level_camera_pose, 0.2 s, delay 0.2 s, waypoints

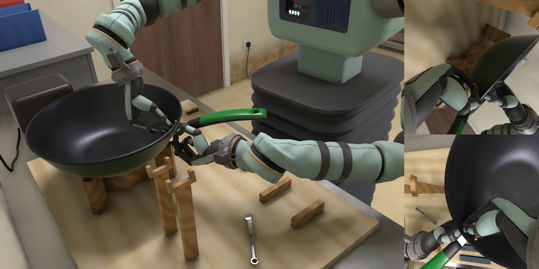R -99 379 602, 83 46 -31, -51 86 -8, 0, tips 12 34 104, 18 41 105, 3 39 105. L -82 394 603, -70 -45 56, 42 -89 -20, 0, tips 15 -29 90, 16 -45 92, 6 -37 56. Base. Camera 1397, -4 56 83, 100 7 0
R475595400583546469449586492000t500500500i500500500m500500500 L479598401430455556542411480000t500500500i500500500m500500500 B500500500

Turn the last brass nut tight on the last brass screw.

R476595401583546469449586491000t501506498i500497499 L479598401430454555542411480001t500494497i500504498m500500499
